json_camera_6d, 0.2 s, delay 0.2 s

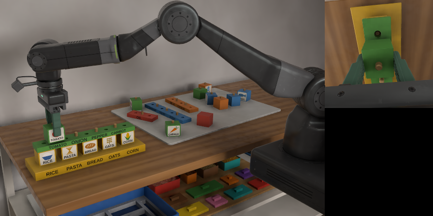R -318 62 1085, -1 94 33, -55 -28 78, 43. Base. Camera 541, 1 -94 -33
{"arm": {"position": [-0.318, 0.062, 1.085], "rotation": [-0.832, 0.176, -0.525, -0.554, -0.278, 0.785], "gripper": 0.043}, "base": [0.000, 0.000, 0.000]}

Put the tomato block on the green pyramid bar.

{"arm": {"position": [-0.318, 0.068, 1.087], "rotation": [-0.832, 0.176, -0.525, -0.554, -0.278, 0.785], "gripper": 0.033}, "base": [0.000, 0.000, 0.000]}
